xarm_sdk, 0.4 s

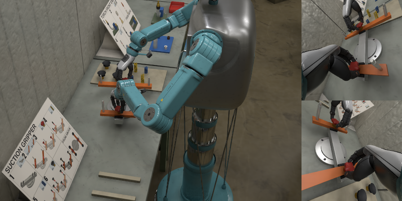R 427 -132 942, -1 0 -100, 68 74 -1, 30, tips 14 24 124, 24 69 125, 6 70 124. L 405 97 941, 0 1 -100, -66 75 0, 30, tips 15 -24 124, 24 -69 125, 6 -69 125. Base. Camera 20 1511 2167, 13 -77 -63, -99 -17 1
right.set_servo_cartesian([427.4, -131.5, 941.7, -179.6, -0.1, 137.4])
right.set_gripper_position(266)
right.move_thumb(13.8, 24.5, 124.0)
right.move_index(24.3, 69.3, 125.2)
right.move_middle(6.5, 69.7, 124.4)
left.set_servo_cartesian([405.2, 96.8, 940.5, 179.9, 0.3, -138.4])
left.set_gripper_position(265)
left.move_thumb(14.9, -24.1, 124.1)
left.move_index(24.3, -68.7, 124.9)
left.move_middle(5.9, -69.3, 125.0)
base.move(0.0, 0.0, 0.0)

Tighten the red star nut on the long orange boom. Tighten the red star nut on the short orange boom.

right.set_servo_cartesian([428.2, -132.0, 940.7, -180.0, 0.1, 94.9])
right.set_gripper_position(136)
right.move_thumb(17.8, 48.4, 117.0)
right.move_index(21.9, 57.5, 122.1)
right.move_middle(5.5, 58.6, 120.6)
left.set_servo_cartesian([405.4, 97.1, 940.5, 179.9, 0.2, -180.7])
left.set_gripper_position(134)
left.move_thumb(17.9, -49.1, 116.1)
left.move_index(22.3, -57.7, 121.9)
left.move_middle(5.9, -58.2, 121.0)
base.move(-0.1, 0.0, 0.0)
